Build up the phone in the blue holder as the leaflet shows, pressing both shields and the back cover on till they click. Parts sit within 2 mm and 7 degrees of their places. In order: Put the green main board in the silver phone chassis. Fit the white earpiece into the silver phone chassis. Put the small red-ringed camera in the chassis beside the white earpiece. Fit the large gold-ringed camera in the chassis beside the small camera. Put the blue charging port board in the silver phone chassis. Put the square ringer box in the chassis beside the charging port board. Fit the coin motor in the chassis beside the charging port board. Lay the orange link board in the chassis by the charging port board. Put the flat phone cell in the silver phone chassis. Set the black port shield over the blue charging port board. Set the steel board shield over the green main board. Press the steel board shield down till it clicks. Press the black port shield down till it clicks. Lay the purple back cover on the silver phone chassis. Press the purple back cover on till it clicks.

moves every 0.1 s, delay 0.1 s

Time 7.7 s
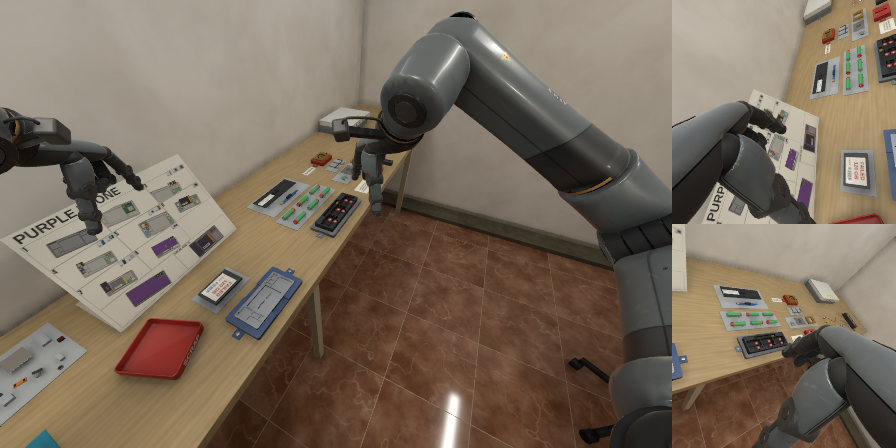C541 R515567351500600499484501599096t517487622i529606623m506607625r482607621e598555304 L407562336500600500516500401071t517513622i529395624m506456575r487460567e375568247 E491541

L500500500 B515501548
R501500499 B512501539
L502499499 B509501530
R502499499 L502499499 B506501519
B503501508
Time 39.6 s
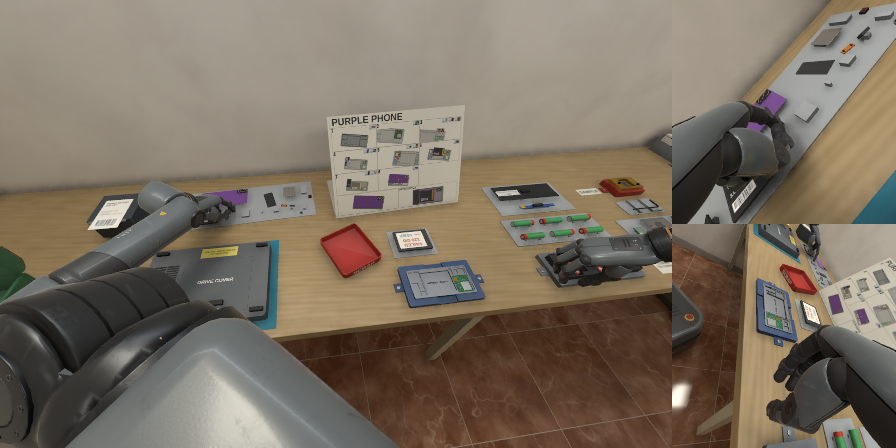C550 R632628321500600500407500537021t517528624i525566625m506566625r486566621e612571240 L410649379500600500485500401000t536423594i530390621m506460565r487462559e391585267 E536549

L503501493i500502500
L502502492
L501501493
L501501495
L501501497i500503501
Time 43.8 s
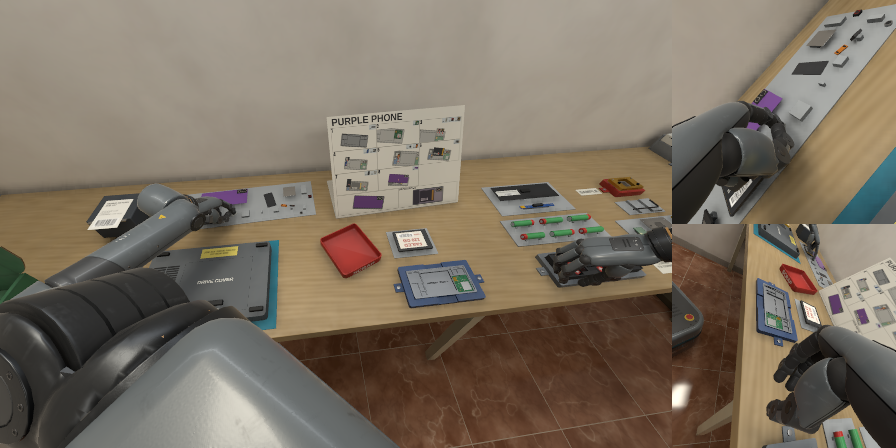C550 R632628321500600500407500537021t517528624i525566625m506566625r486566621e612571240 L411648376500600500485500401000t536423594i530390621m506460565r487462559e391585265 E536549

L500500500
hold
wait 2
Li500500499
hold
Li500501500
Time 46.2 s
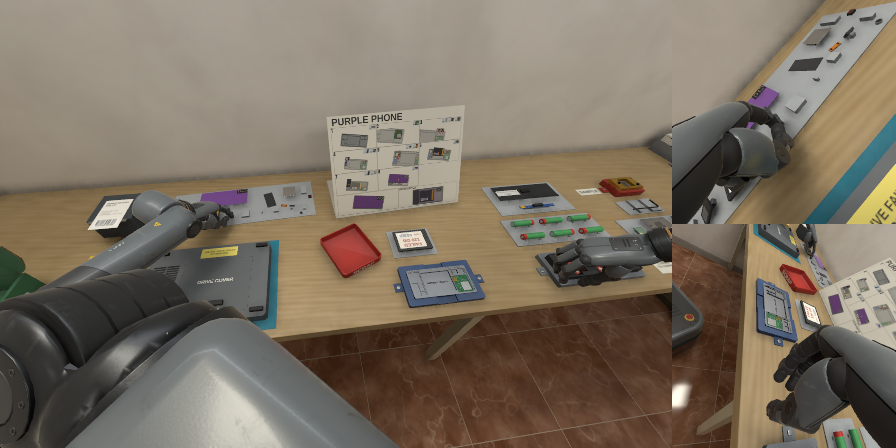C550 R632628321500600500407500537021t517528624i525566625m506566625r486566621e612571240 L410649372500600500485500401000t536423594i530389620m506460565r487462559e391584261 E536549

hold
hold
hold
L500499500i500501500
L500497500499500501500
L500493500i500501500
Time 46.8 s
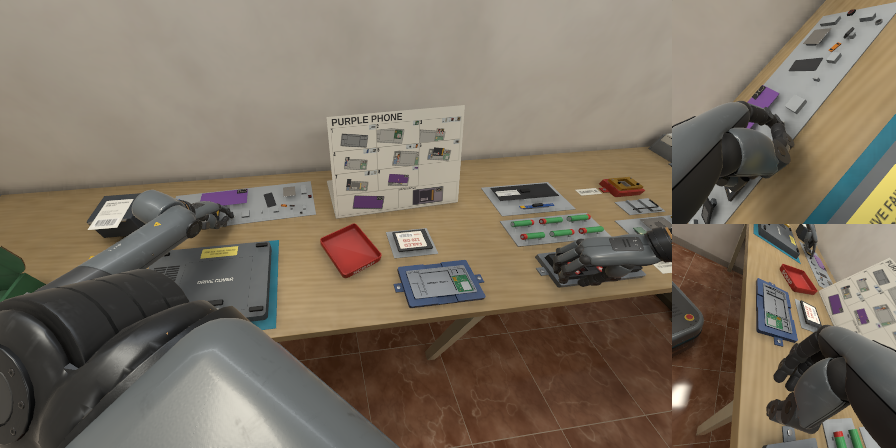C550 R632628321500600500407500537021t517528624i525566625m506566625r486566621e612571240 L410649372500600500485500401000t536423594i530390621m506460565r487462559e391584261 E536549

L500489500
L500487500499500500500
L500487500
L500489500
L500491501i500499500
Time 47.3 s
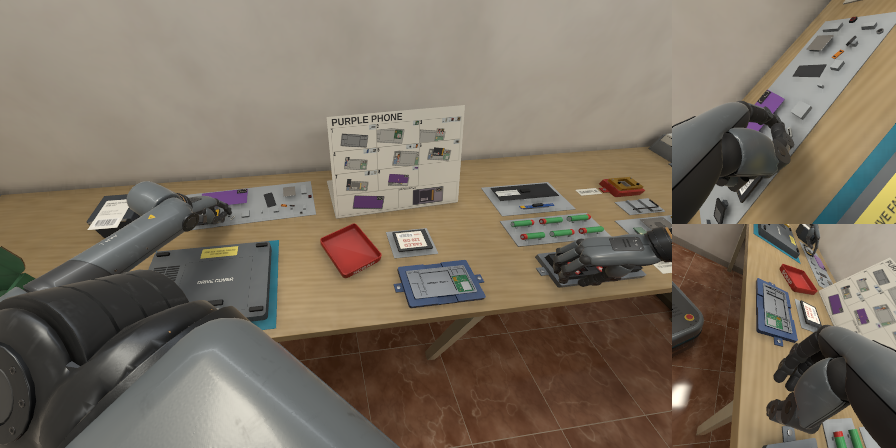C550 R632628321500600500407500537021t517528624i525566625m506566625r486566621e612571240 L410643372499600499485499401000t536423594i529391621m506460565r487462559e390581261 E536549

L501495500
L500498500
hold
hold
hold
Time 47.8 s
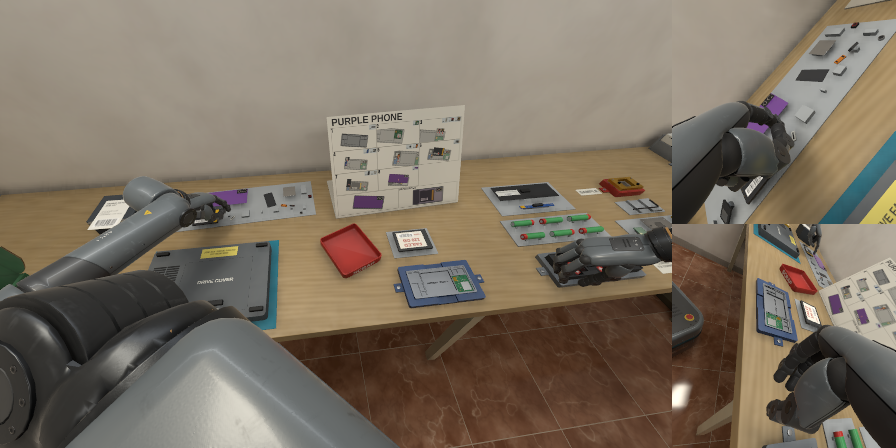C550 R632628321500600500407500537021t517528624i525566625m506566625r486566621e612571240 L410641372499600499485499401000t536423594i530390621m506460565r487462559e390580261 E536549

Lt500507508i500501500
Lt497527523i500503501m500499503r500500502
Lt491562531i499506503m500499505r500499504
Lt483579519i500502502m500498508r500498506
Lt486562506i500503502r500498506
Lt490534497i500501501m500498505r500498504
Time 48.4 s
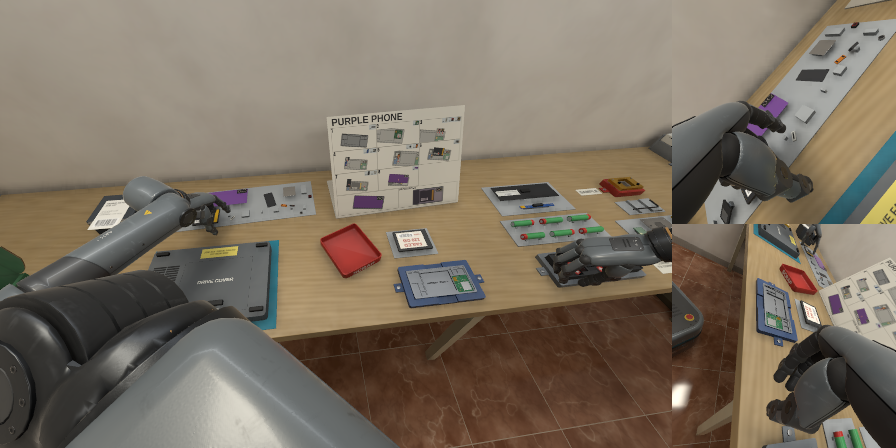C550 R632628321500600500407500537021t517528624i525566625m506566625r486566621e612571240 L410641372499600499485499401048t524490626i529393623m506458571r487461564e390580261 E536549

Lt495514497m500498503
hold
hold
L500500501t500497501i500503501
L501500502t500491502i499508501
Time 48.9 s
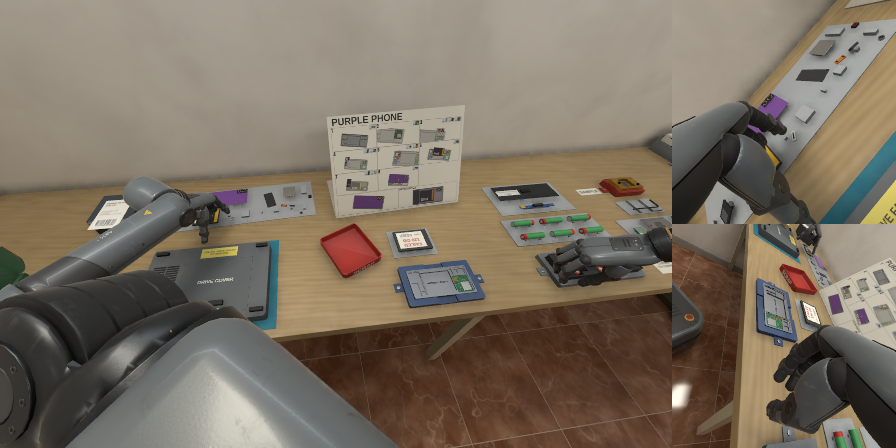C550 R632628321500600500407500537021t517528624i525566625m506566625r486566621e612571240 L410641372499600499485499401070t517513622i529396624m506456575r487460567e390580261 E536549

L501501503t500486502i499511501
L502501504t500488500i499510500
L502502506501501500500t500490494
L502502507t500491490i500506493
L502502507500501500500t500489485i500509488
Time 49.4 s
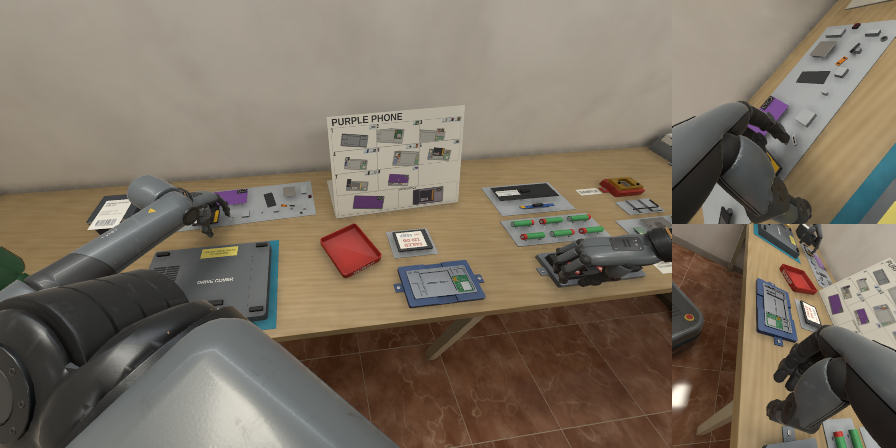C550 R632628321500600500407500537021t517528624i525566625m506566625r486566621e612571240 L411641375499600499484499401045t517495621i527410625m506456575r487460567e390581263 E536549

L502502507t500489488i499511484
L503502507500501500500t500489493i499510489
L503503508500502500500t500490498i499510495
L502503508t500495499i499509499
L502502507501501499500t500498500i500505500
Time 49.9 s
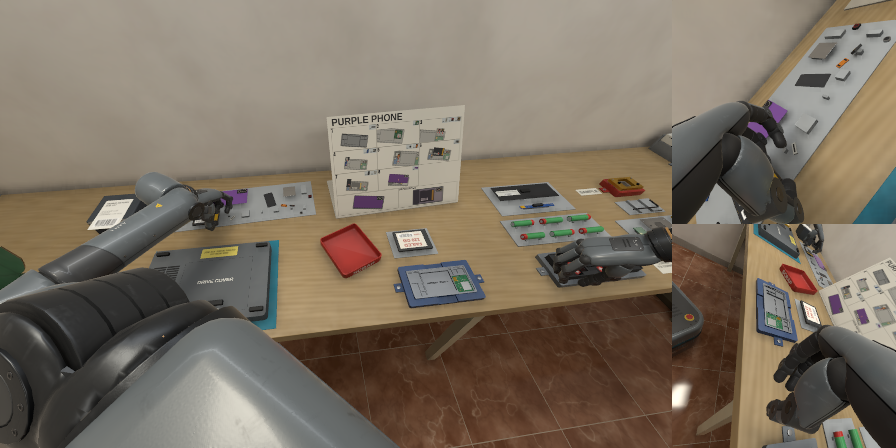C550 R632628321500600500407500537021t517528624i525566625m506566625r486566621e612571240 L412643379499600499482499402020t517478608i526428609m506456575r487460567e390582268 E536549

L502502507501501499500i500503500
L503502508500501500500
L503503508500502500500t500498500
L502503507t500499499i500502499m500500499r500500499
L502503507t500499500i500501500m500500499r500500499
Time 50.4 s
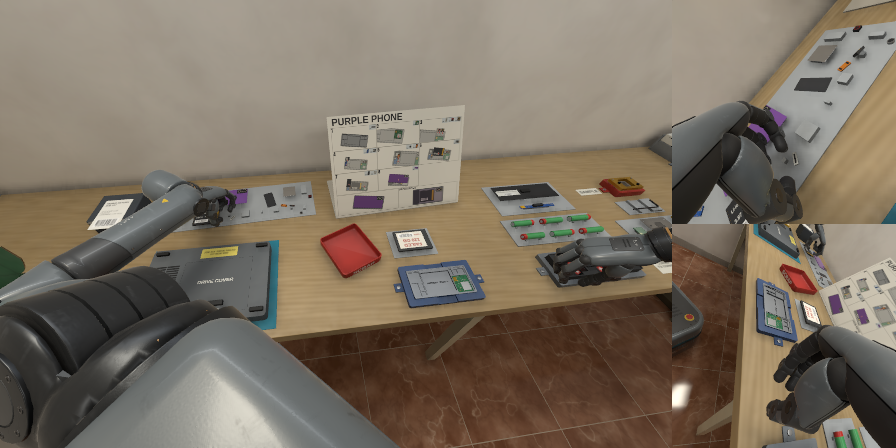C550 R632628321500600500407500537021t517528624i525566625m506566625r486566621e612571240 L414644383500600500479500402016t517476608i526432609m506456575r487460567e391583272 E536549

L502503507500501500500t500499500i500502500
L502503507i500499500m500500501r500500501
L502503506501501500500i500499500m500500501r500500501
L502503505
L501502504
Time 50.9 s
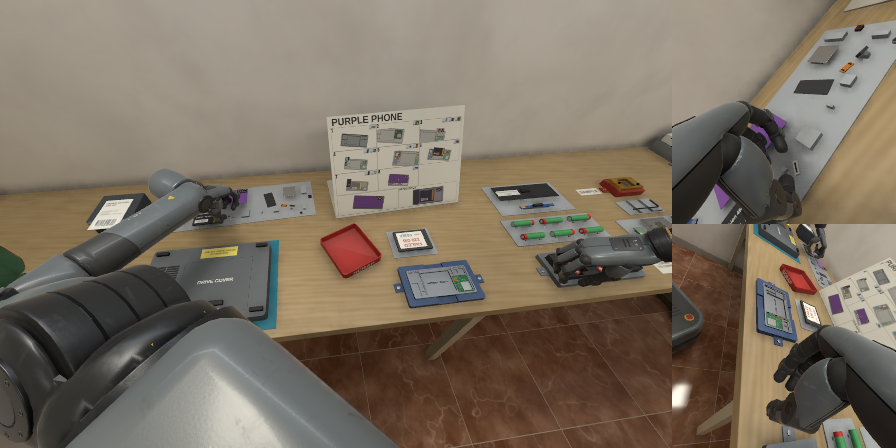C550 R632628321500600500407500537021t517528624i525566625m506566625r486566621e612571240 L415646387500600500478500402014t518475608i526433609m506456575r487460567e392584276 E536549

L501502502
L501502501
hold
hold
hold
L500502500
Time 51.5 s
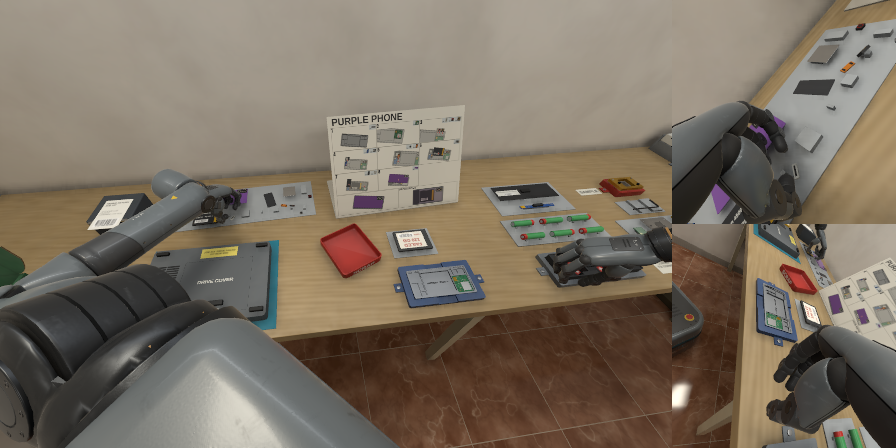C550 R632628321500600500407500537021t517528624i525566625m506566625r486566621e612571240 L415647388500600501478500402014t518475608i526433609m506456575r487460567e392584277 E536549

L500507500499500500500
L500510500
L500509500
L500507500
L500504500
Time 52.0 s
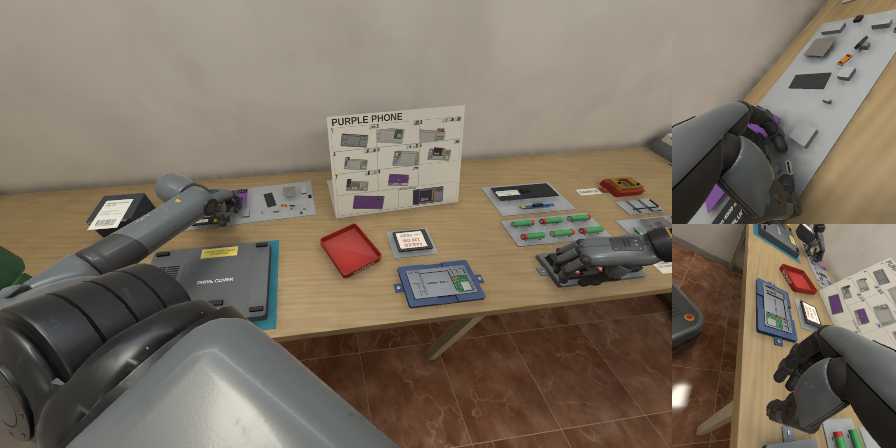C550 R632628321500600500407500537021t517528624i525566625m506566625r486566621e612571240 L415651388500600500478499402014t518475608i526433609m506456575r487460567e393586278 E536549

L500503500
hold
L500501500
L500501499
L500502499t500495500i500505500
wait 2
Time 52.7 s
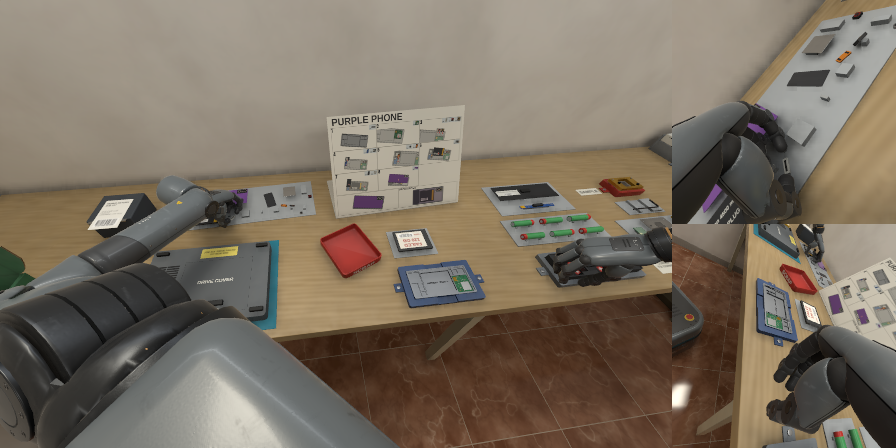C550 R632628321500600500407500537021t517528624i525566625m506566625r486566621e612571240 L415652388500600500478500402012t517473607i526435609m506456575r487460567e394586278 E536549

Li500505500
hold
Lt500498500i500505500
Lt500497500i500505500
L499501500
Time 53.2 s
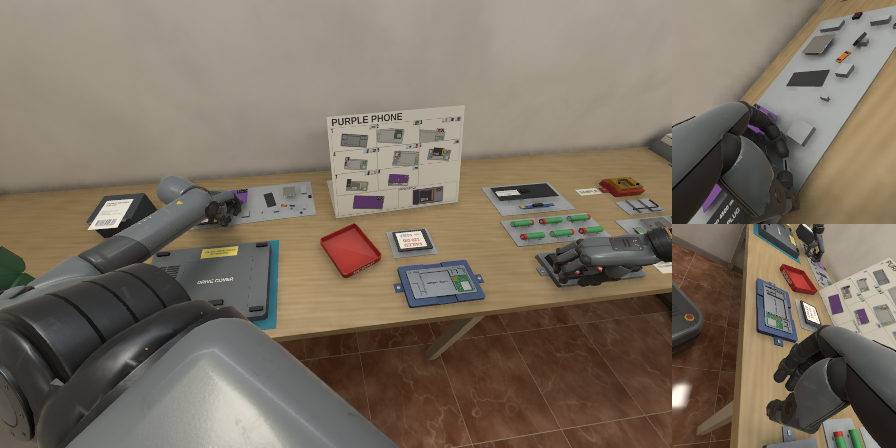C550 R632628321500600500407500537021t517528624i525566625m506566625r486566621e612571240 L415652388500600500478500402006t518470607i525440609m506456575r487460567e394586278 E536549

Lt500500499i500501499m500500499r500500499
Lt500498498i500503497m500500497r500500497
Li500503498
L500501500t500496499m500500497r500500497
Li500504499m500500497r500500497
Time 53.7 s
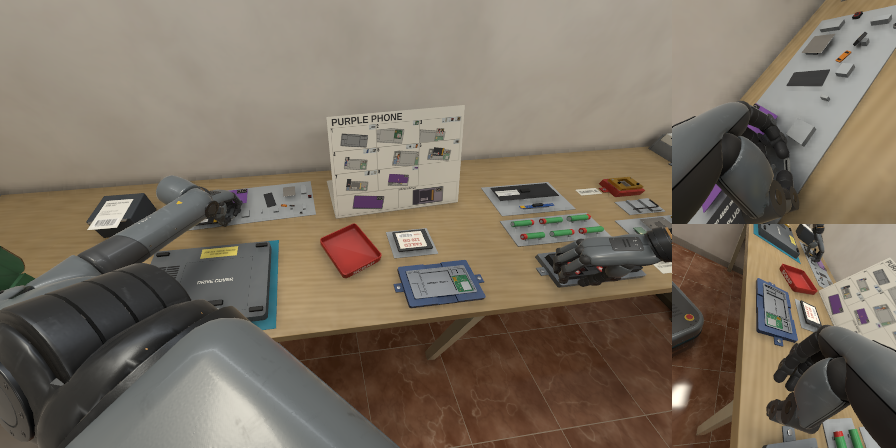C550 R632628321500600500407500537021t517528624i525566625m506566625r486566621e612571240 L415652388500600500478500402005t518470607i525441608m506456573r487460565e394586278 E536549

Lm500500497r500500497
Lm500500497r500500497
L500499500
L500497500m500500497r500499498
L500494500
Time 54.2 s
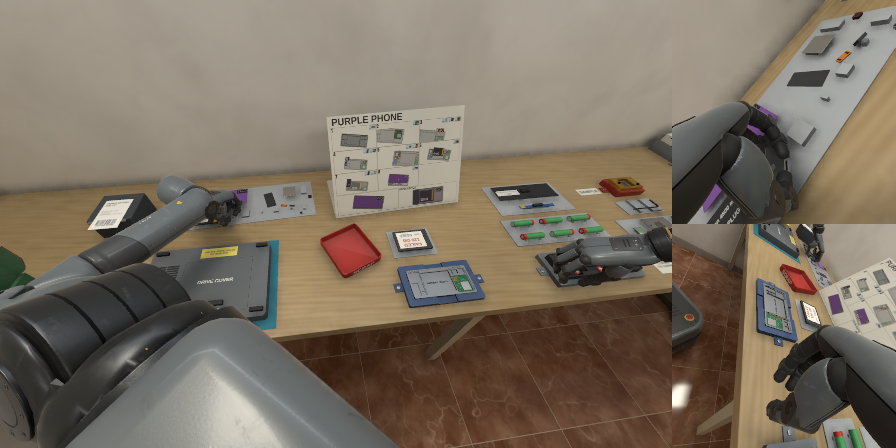C550 R632628321500600500407500537021t517528624i525566625m506566625r486566621e612571240 L415652388500600500478500402005t517470607i525442609m506456568r487460560e394586278 E536549

L500491500
L504488498m500500498r500499499
L513485496500499500500
L523482493500498500500
L531478490500497500500
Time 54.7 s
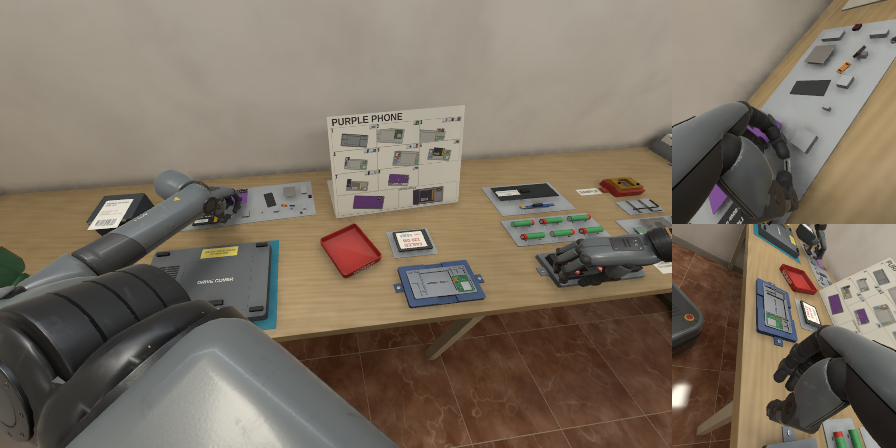C550 R632628321500600500407500537021t517528624i525566625m506566625r486566621e612571240 L418647387500600500478500402005t517470607i525442609m506456565r487458558e393585277 E536549

L541478487500496500500
L550482484500495500500
L555487482500494500500
L557493482500494499500
L558497482499494499500e513516514
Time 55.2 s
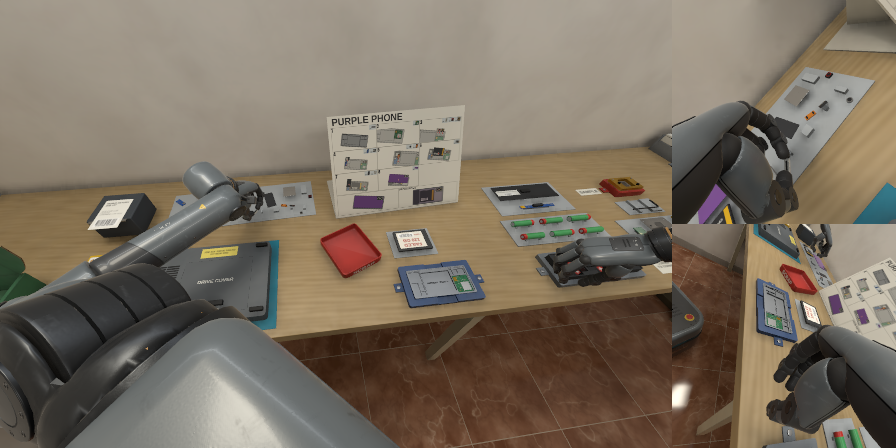C550 R632628321500600500407500537021t517528624i525566625m506566625r486566621e612571240 L442637380500600500487500401005t517470607i525442609m506456565r487458558e395590276 E536549

L557499482499493500500e516516519
L558499482500493500500e520519521
L558500482500493499500e525521523
L558500482500492499500
L558499482499492500500
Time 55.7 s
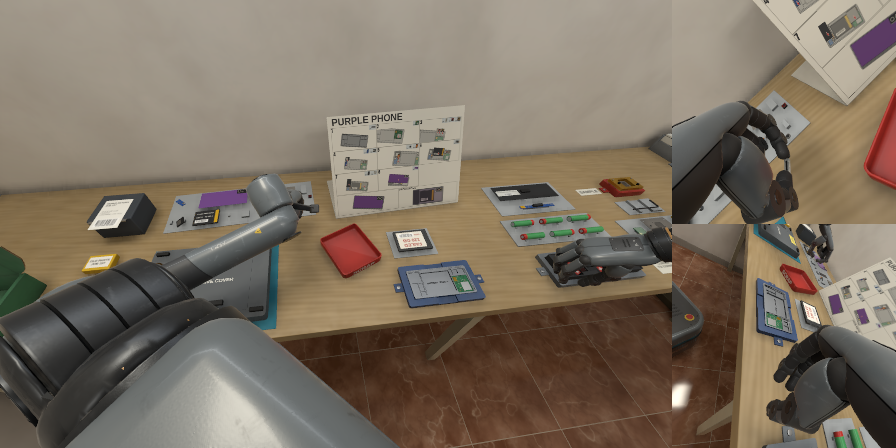C550 R632628321500600500407500537021t517528624i525566625m506566625r486566621e612571240 L474636370500600500500500400005t517470607i525442609m506456565r487458558e406600286 E536549

L558499481499493500500
L557500482500493500500
L557500482500492500500
L558500482499492499500e554515519
L558500482499493499500e555511516
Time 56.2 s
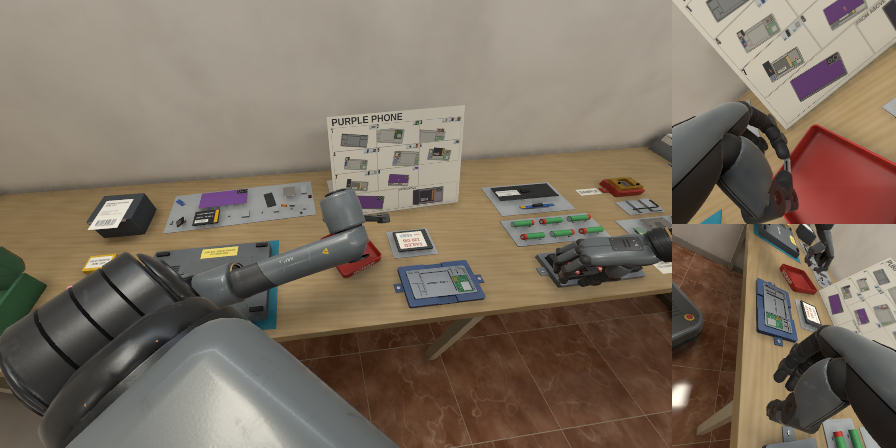C550 R632628321500600500407500537021t517528624i525566625m506566625r486566621e612571240 L506636360500600500516500401005t517470607i525442609m506456565r487458558e430613299 E536549

L557500482500493500500e558508511
L557500481500493500500e559505507
L558499481500494499500e559501503
L557500482499494500500e558497500
L558503482499494500500e557492497
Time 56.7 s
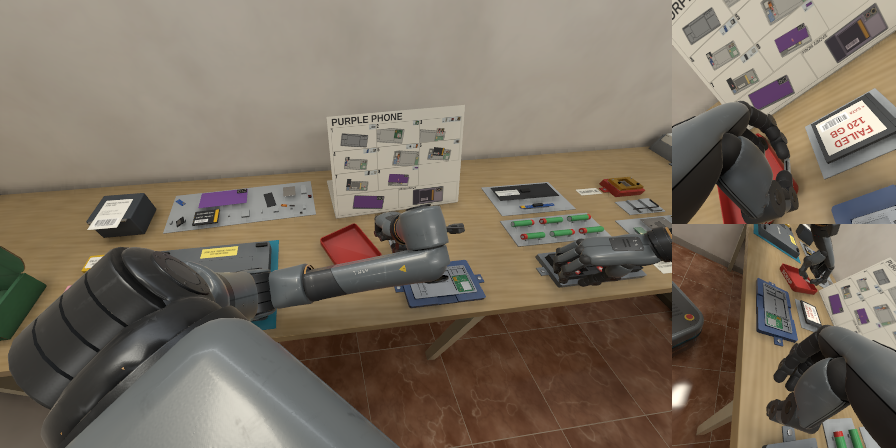C550 R632628321500600500407500537021t517528624i525566625m506566625r486566621e612571240 L539635350500600500529500404005t517470607i525442609m506456565r487458558e462616305 E536549

L555507482500494499500e552490493
L550511484500495499500e545489491
L541515487500497499500
L532516490500498499500
L522515493500498499500
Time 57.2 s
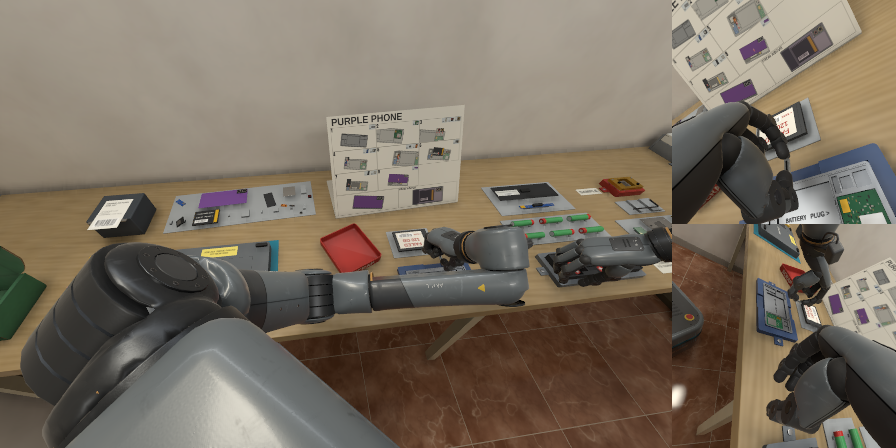C550 R632628321500600500407500537021t517528624i525566625m506566625r486566621e612571240 L567640341500600500539500408005t517470607i525442609m506456565r487458558e490611301 E536549

L514511495
L508508497
L503506500500500500500
L500504500
hold
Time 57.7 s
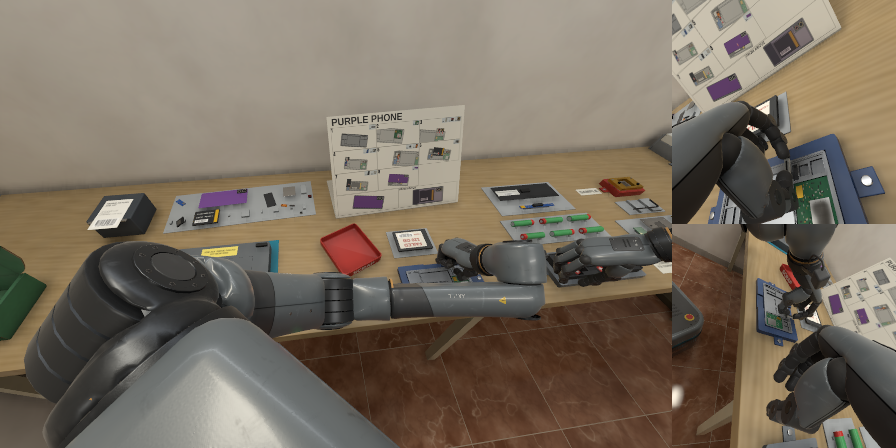C550 R632628321500600500407500537021t517528624i525566625m506566625r486566621e612571240 L575646339500600500541500409005t517470607i525442609m506456565r487458558e497608299 E536549

Lt502496499i500504498
hold
hold
L500501500
L500504500
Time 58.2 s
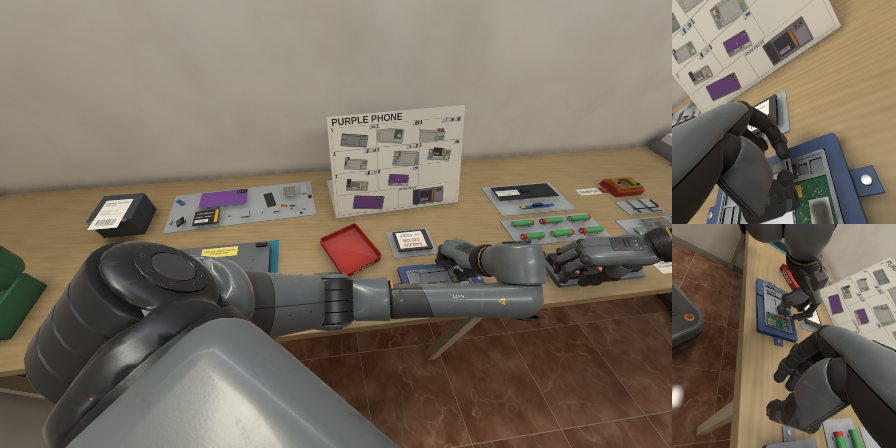C550 R632628321500600500407500537021t517528624i525566625m506566625r486566621e612571240 L575647339500600500541500409005t518470608i525442609m506456565r487458558e496608299 E536549

L500505499
L499504499
L500503500
L500502500
L500501500
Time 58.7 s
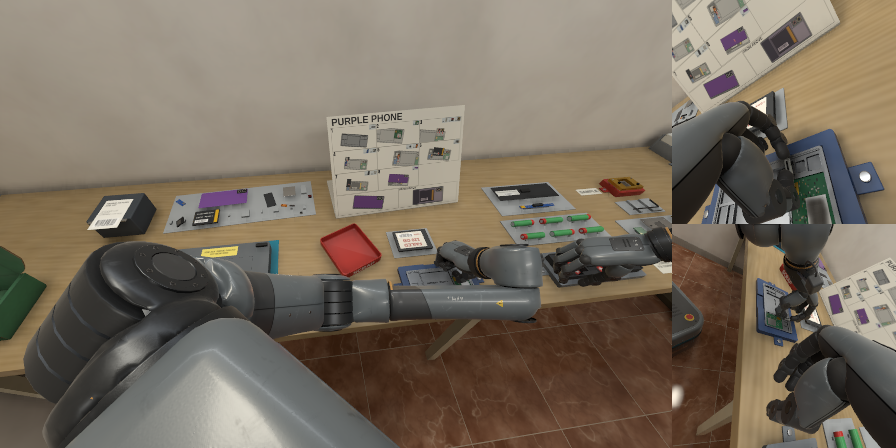C550 R632628321500600500407500537021t517528624i525566625m506566625r486566621e612571240 L575649338500600500541500409005t518470608i525442609m506456565r487458558e496609298 E536549

hold
L500501500
hold
L500501500
hold
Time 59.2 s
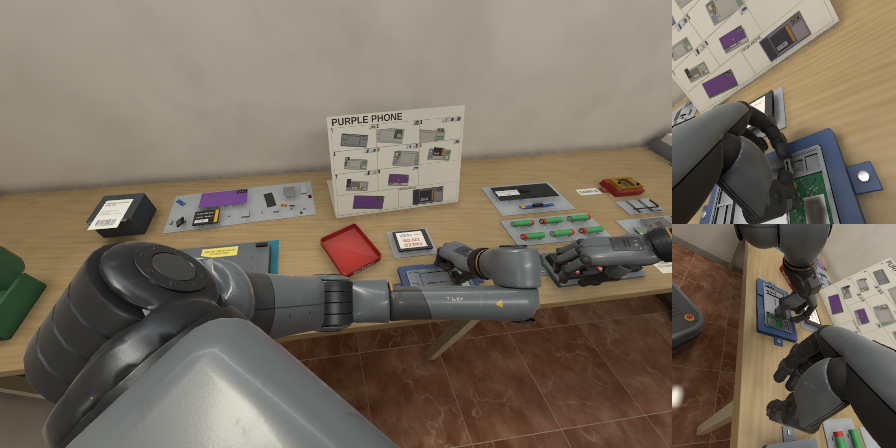C550 R632628321500600500407500537021t517528624i525566625m506566625r486566621e612571240 L575649338500600500541500409005t518470608i525442609m506456565r487458558e496609298 E536549

L500501500
hold
L499501500
L499502500
L500502500
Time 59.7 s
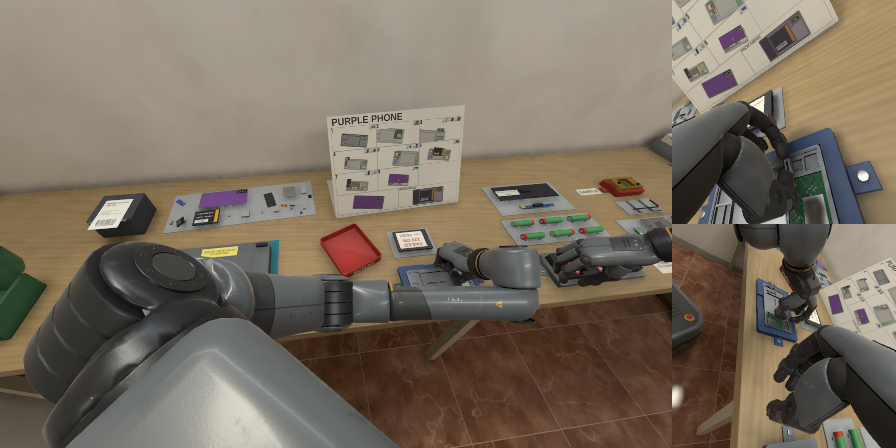C550 R632628321500600500407500537021t517528624i525566625m506566625r486566621e612571240 L575650339500600500541500409005t518470608i525442609m506456565r487458558e496609298 E536549

L500500500
Lt500495498i500504499
hold
hold
hold
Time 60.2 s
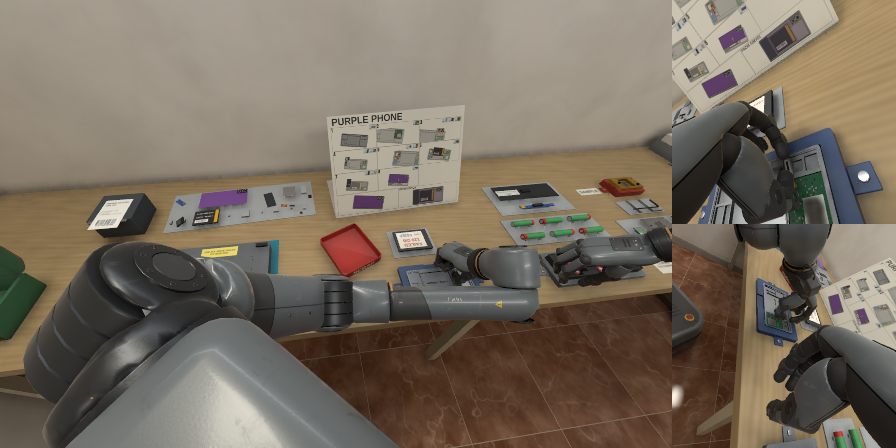C550 R632628321500600500407500537021t517528624i525566625m506566625r486566621e612571240 L575650339500600500541500409005t518470608i525442609m506456565r487458558e496609298 E536549

hold
L500500500
L500499499
L500498500500502500500e496499507
L499498500500509500500e489500514
L498499500500512500500
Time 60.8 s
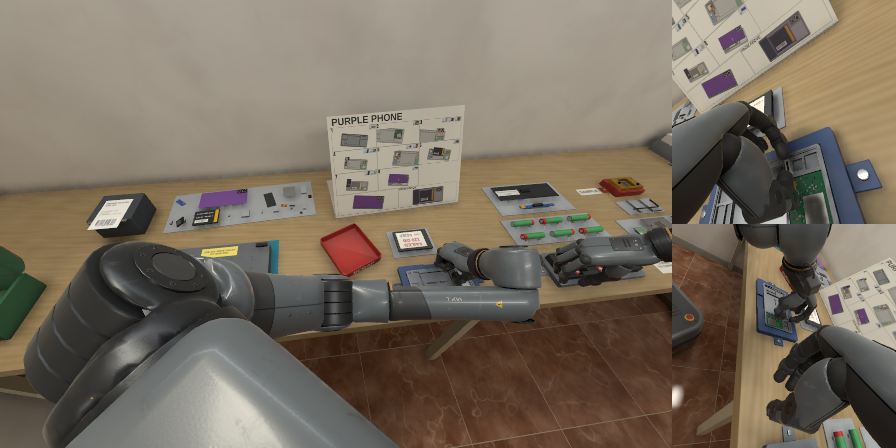C550 R632628321500600500407500537021t517528624i525566625m506566625r486566621e612571240 L575649339500600500538500408005t518470608i525442609m506456565r487458558e494608301 E536549

L498501500
hold
L500501500
hold
L500501500
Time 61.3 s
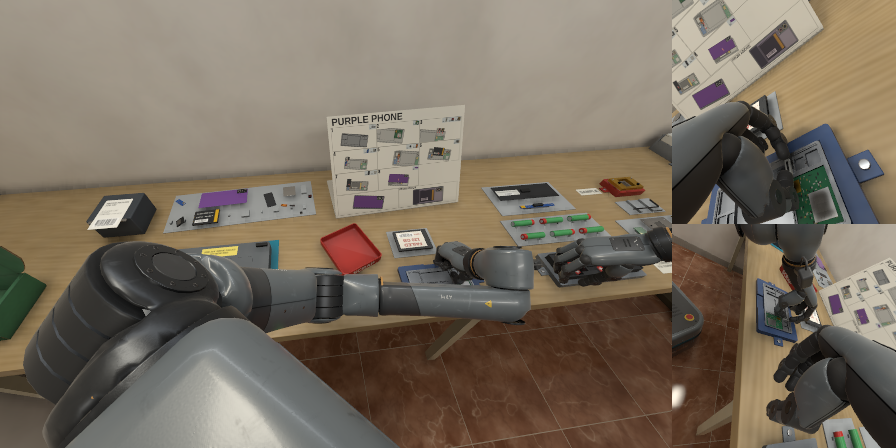C550 R632628321500600500407500537021t517528624i525566625m506566625r486566621e612571240 L574649339500600500530500405005t518470608i525442609m506456565r487458558e492609302 E536549

L500501500
L500502500
hold
L500500500
hold
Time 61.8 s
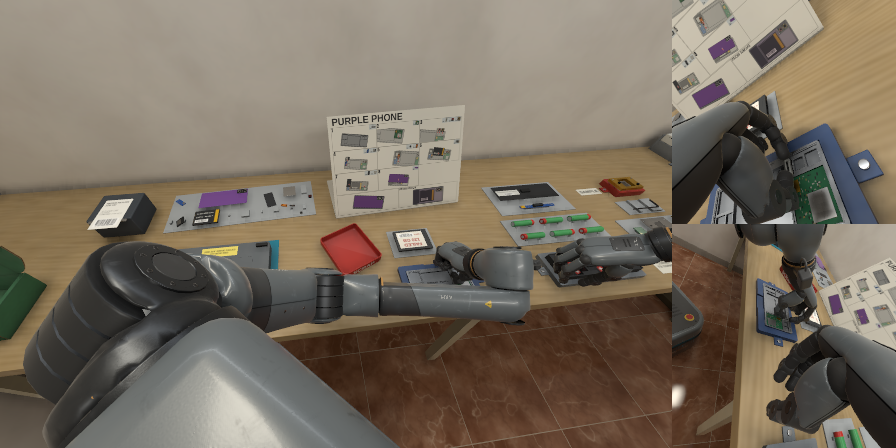C550 R632628321500600500407500537021t517528624i525566625m506566625r486566621e612571240 L574650339500600500530500405005t517470608i525442609m506456565r487458558e492609302 E536549

hold
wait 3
Lt501496499i500503499
Lt500499500i500501500
Lt500501500i500499500
Lt500502500i500498500
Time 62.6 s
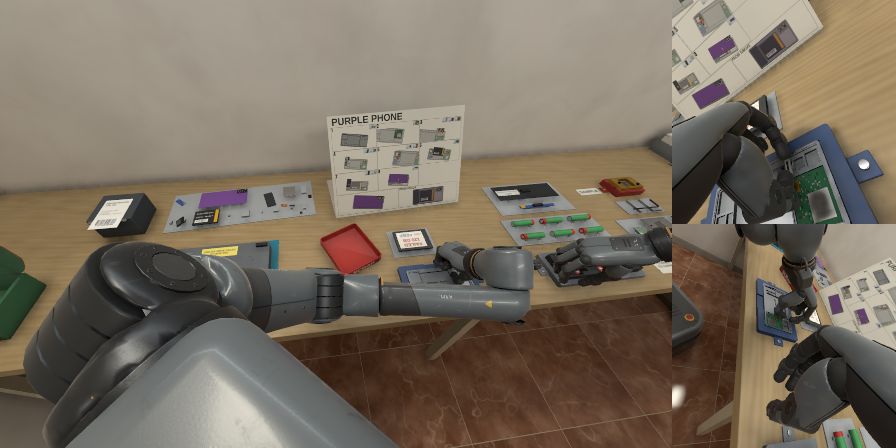C550 R632628321500600500407500537021t517528624i525566625m506566625r486566621e612571240 L574649339500600500530500405005t518470608i525442609m506456565r487458558e492609302 E536549

Lt500503500i500497500
Lt500503500i500496500
Lt500503500i500495500
Lt500501500
Li500497500m500500502r500501502
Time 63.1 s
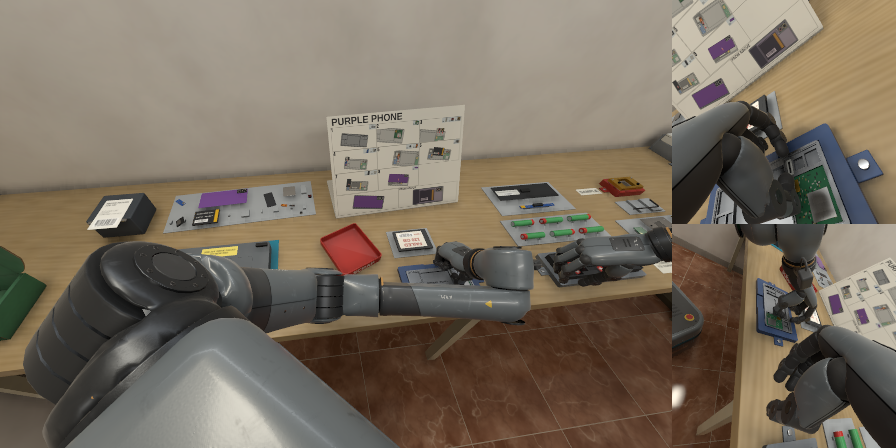C550 R632628321500600500407500537021t517528624i525566625m506566625r486566621e612571240 L574649339500600500530500405010t517474608i525438609m506456565r487458558e492609302 E536549

L500497500t500499500
L500495500
L500492500m500500504r500500503
L500492500t500499499m500500505r500501504
L500495500m500500506r500501505
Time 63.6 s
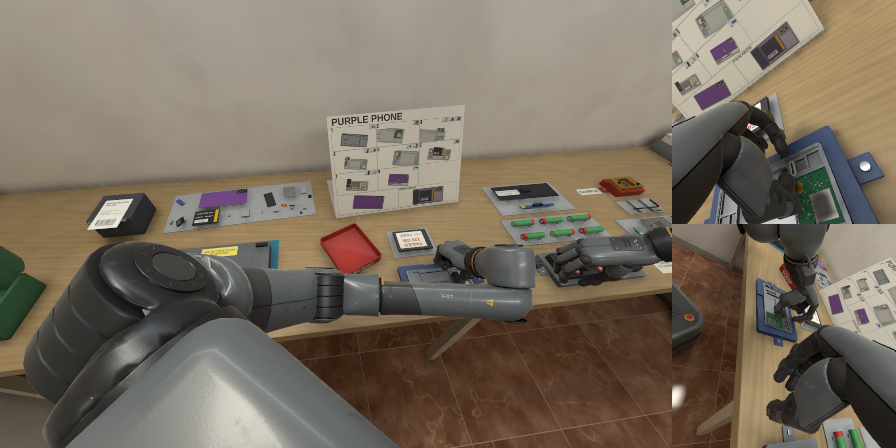C550 R632628321500600500407500537021t517528624i525566625m506566625r486566621e612571240 L574648339500600500530500405011t518473608i526435609m506456568r487459561e492609302 E536549

L499498500t500499500m500500504
Lm500500503r500500502
Lr500500501
L499499500500501500500r500500501
L494495502500502500500
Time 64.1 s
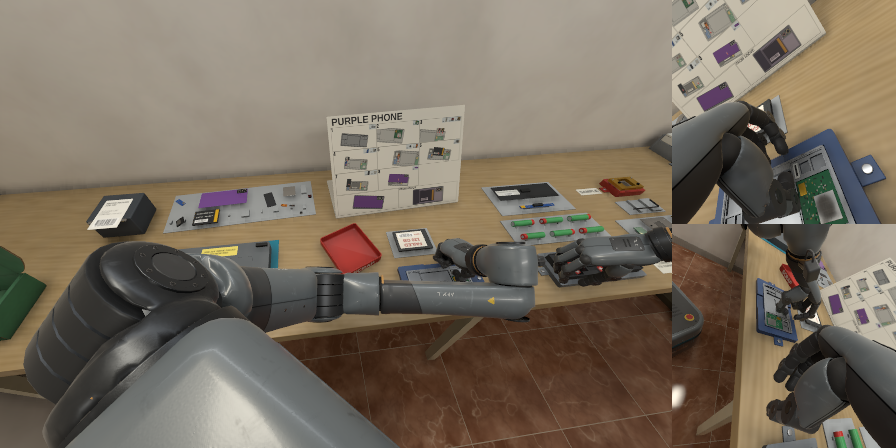C550 R632628321500600500407500537021t517528624i525566625m506566625r486566621e612571240 L574646339500600500529500404010t518472608i526435609m506456574r487460566e492609302 E536549

L486490504500503500500
L478485507500505500500
L470483510500508500500
L459484513500511500500
L451487515500513500500e445506513
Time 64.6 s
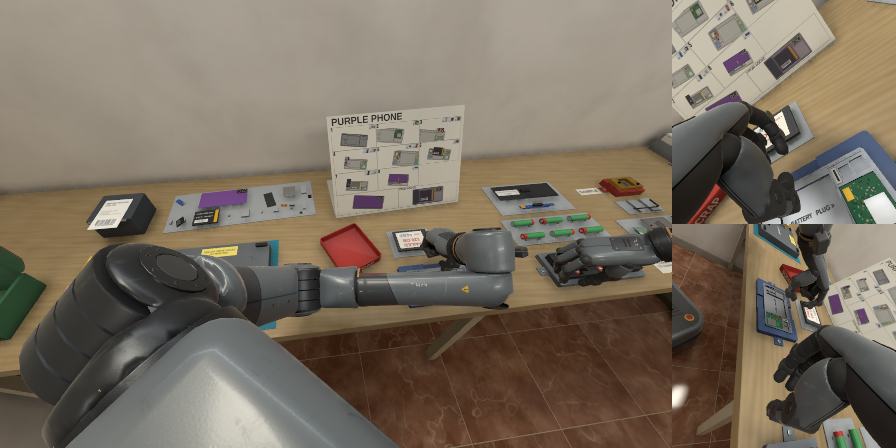C550 R632628321500600500407500537021t517528624i525566625m506566625r486566621e612571240 L563639342500600500519500402010t518472608i526435609m506456574r487460566e482612306 E536549

L446491517500515500500e436502512
L443496518500517500500e431498506
L442499519500518500500e426492501
L442500518500519500500
L441500518500520500500
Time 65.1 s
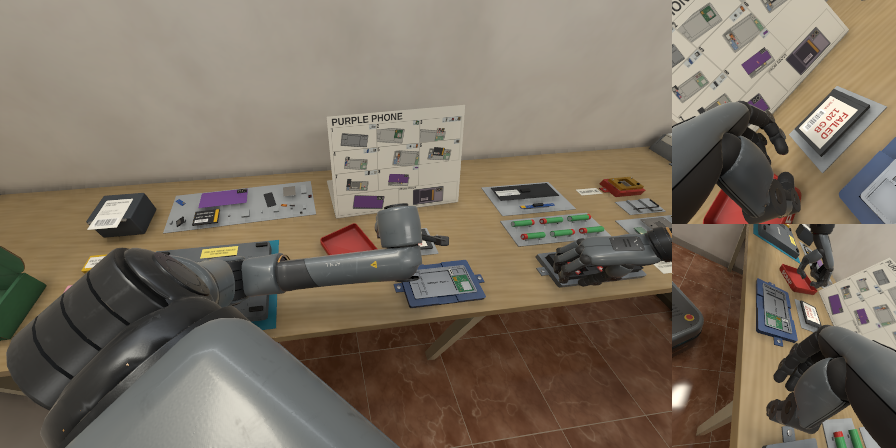C550 R632628321500600500407500537021t517528624i525566625m506566625r486566621e612571240 L532636352501600500488500401010t518472608i526435609m506456574r487460566e446612310 E536549

L442500518500521500500
L443500518500521501500
L442500518500521501500
L442501518500522500500e446449480
L442501519500522500500
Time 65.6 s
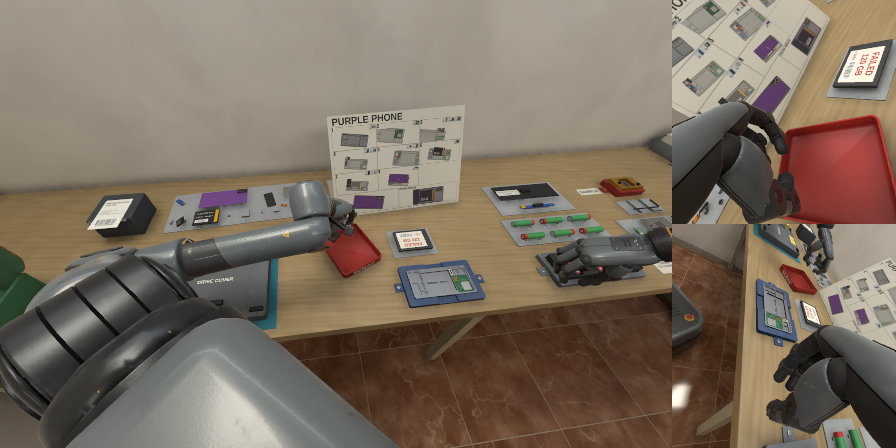C550 R632628321500600500407500537021t517528624i525566625m506566625r486566621e612571240 L499636362500600499449499414010t518472608i526435609m506456574r487460566e408594301 E536549

L443501522500521500500
L447502527500520500500
L459502538500520500500
L472501548500519500500e510477528
L490501553500517500500e521506533
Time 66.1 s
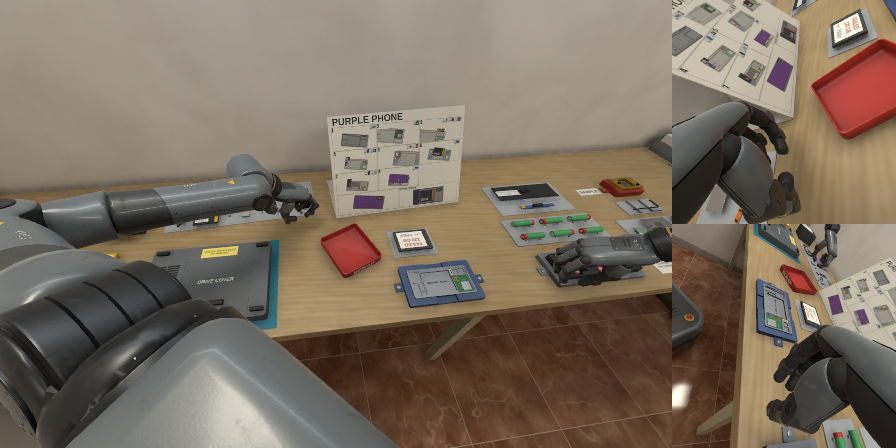C550 R632628321500600500407500537021t517528624i525566625m506566625r486566621e612571240 L472636379500600500420500441010t518472608i526435609m506456574r487460567e394566299 E536549

L504503554500516500500e532533534
L511508550500514500500e540540534
L512515546501513500500e546534534
L510518538501511500500
L508518529501508500500
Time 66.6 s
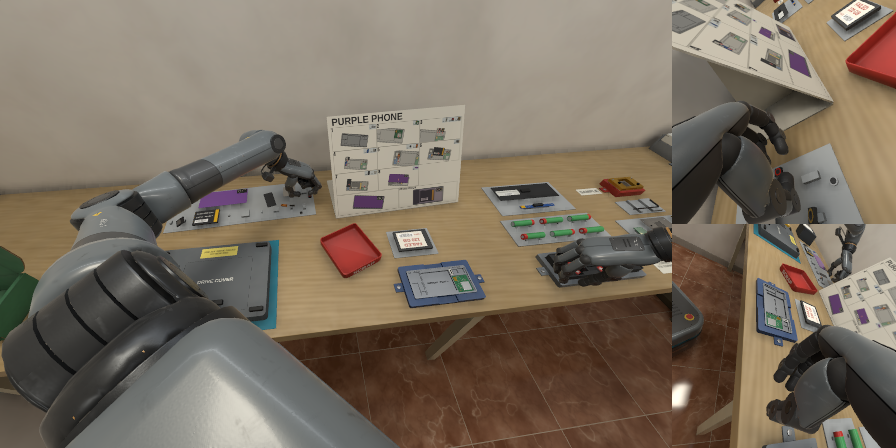C550 R632628321500600500407500537021t517528624i525566625m506566625r486566621e612571240 L474641406501600499406501465010t518472608i526435609m506456574r487460567e412579318 E536549

L505514521501505501500
L503510513501503501500
L501505507
L500502502
hold
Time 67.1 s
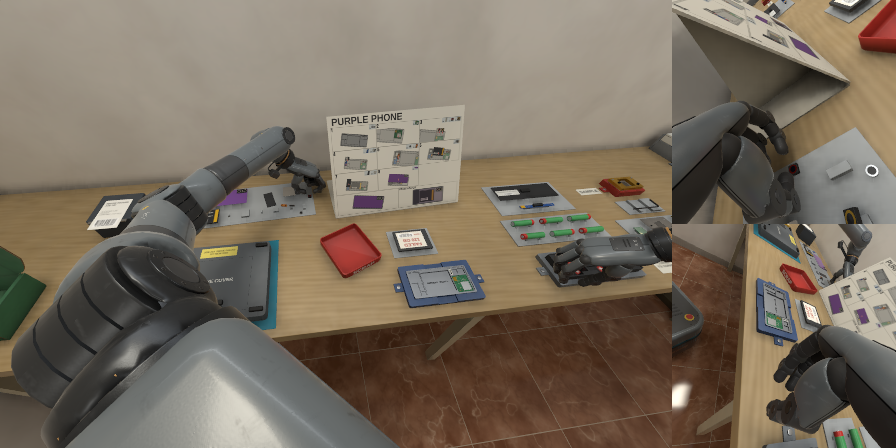C550 R632628321500600500407500537021t517528624i525566625m506566625r486566621e612571240 L476647414500600500404500472010t518472608i526435609m506456574r487460567e427584326 E536549

hold
hold
L499502499
L499505499
L499507499
